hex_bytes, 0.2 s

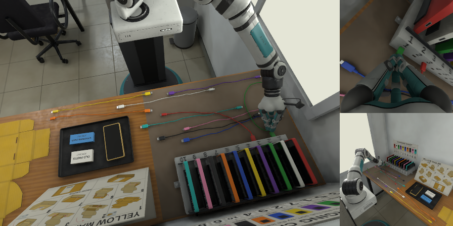R 435 741 239, 15 67 -73, -97 23 1, 0, tips 0 -7 151, 8 -2 151, 0 3 148, -8 8 152, -9 -3 151. Base. Camera 1599, -2 92 39, 100 2 0

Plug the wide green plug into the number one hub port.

8247F881E800800800B758008008008038047EF8008008008037FC7F2800800800800800800
